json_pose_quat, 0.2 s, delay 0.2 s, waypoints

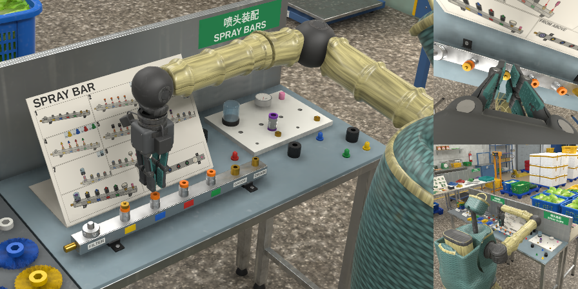R 641 203 113, 1 0 -100, -14 -99 0, 13. Base. Camera -344 1092 1050, 56 -63 -54, -72 -69 4
{"arm": {"position": [0.641, 0.203, 0.113], "rotation": [0.001, 0.998, -0.070, 0.004], "gripper": 0.013}, "base": [0.000, 0.000, 0.000]}

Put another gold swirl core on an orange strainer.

{"arm": {"position": [0.629, 0.206, 0.105], "rotation": [0.002, 0.998, -0.070, 0.003], "gripper": 0.010}}
